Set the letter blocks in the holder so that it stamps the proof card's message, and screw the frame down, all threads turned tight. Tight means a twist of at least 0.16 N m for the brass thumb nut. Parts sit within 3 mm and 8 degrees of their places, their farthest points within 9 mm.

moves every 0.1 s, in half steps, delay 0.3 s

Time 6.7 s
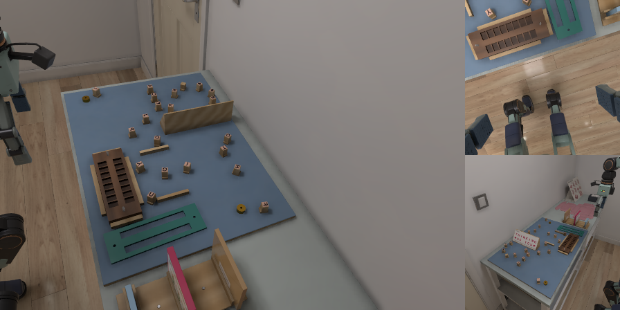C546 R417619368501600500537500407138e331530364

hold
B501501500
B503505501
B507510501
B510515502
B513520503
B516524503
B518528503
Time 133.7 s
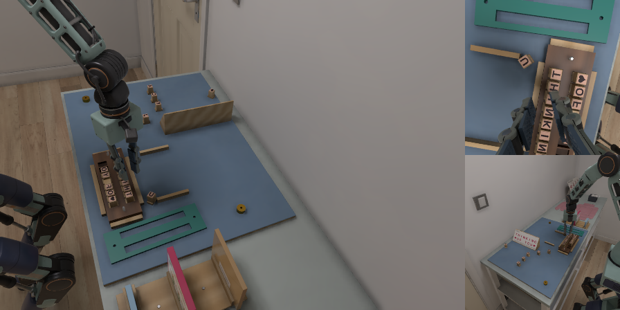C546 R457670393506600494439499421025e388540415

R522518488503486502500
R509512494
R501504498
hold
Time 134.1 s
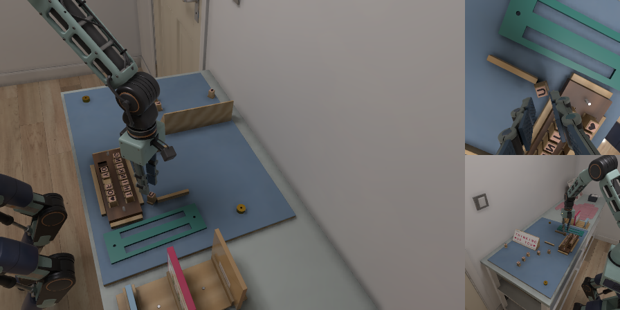C546 R469674387500600500461500408025e403548408

hold
R500520500
R500538500
R500538500
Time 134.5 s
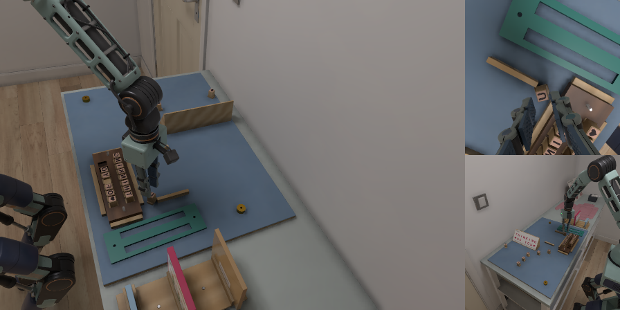C546 R469675386500600501462500407025e405550407

R500524500498500499486
R499510502
hold
hold
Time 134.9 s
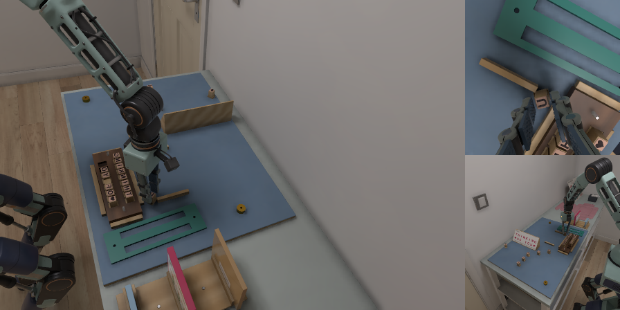C546 R469682386500600500462500408025e408552407

hold
R500490500500500500493
R499476502500502500504
R488462507500508500500
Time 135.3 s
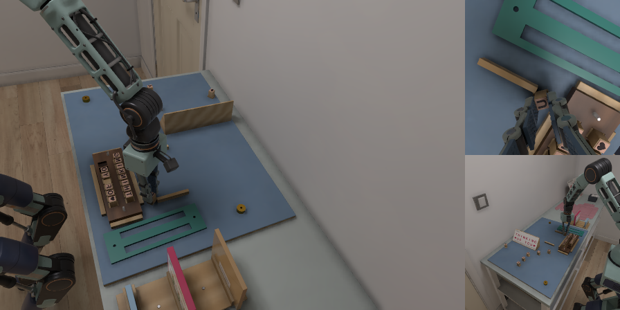C546 R469683387500600500462500408017e409553408

R474456517500514500500
R451456530500526500500
R434462540502538501500
R422468548501548503500
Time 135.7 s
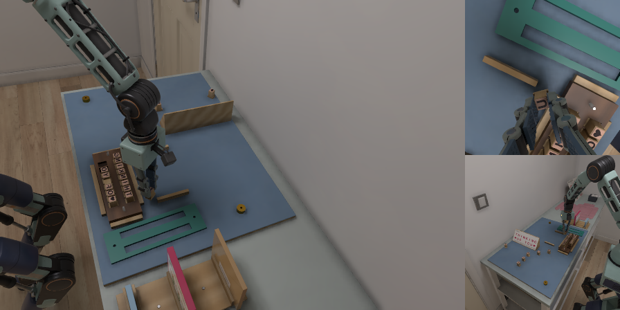C546 R468677388501600500458500409017e405550408

R415472551499552502500
R414478553499552502500
R416486550501550503500
R430500542501542503500
